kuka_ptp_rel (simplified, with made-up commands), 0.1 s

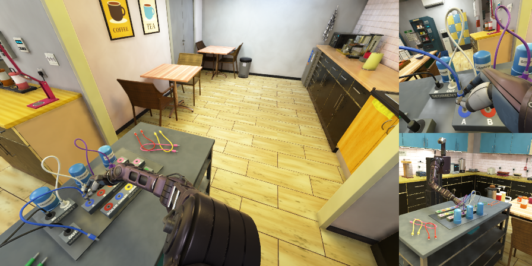R joints 23 37 -7 58 84 -36 8, 596 -352 87, 40 68 -62, 86 -51 0, 1, tips 17 30 104, 13 50 106, 5 38 53, -9 36 47, -18 35 43. Torso joints 809. Base. Head -78 37. Camera 69 -88 684, 16 -78 -60, -98 -20 0

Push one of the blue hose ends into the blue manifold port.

GRIP(0.0)
SET_thumb({thumb_x -1.1, thumb_y -7.1, thumb_z 5.1})
SET_index({index_x -1.0, index_y 8.0, index_z 6.0})
SET_little({little_x -0.5, little_y 0.7, little_z -1.6})
